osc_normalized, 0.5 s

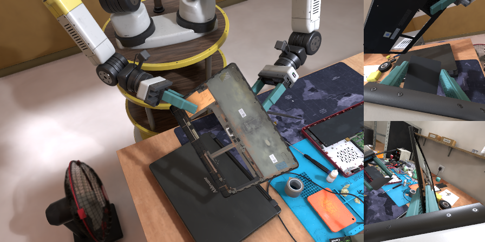R 633 -18 259, 65 74 -18, 69 -49 53, 8. L 598 181 170, 49 -79 -37, -83 -30 -48, 75. Camera 1109 -110 781, -64 8 -76, 22 97 -8

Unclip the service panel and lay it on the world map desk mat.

[-0.119, -0.243, -0.235, -0.334, -0.433, 0.113, 0.99, -0.159, 0.151, -0.266, 0.235, 0.482, 0.178, -0.20]
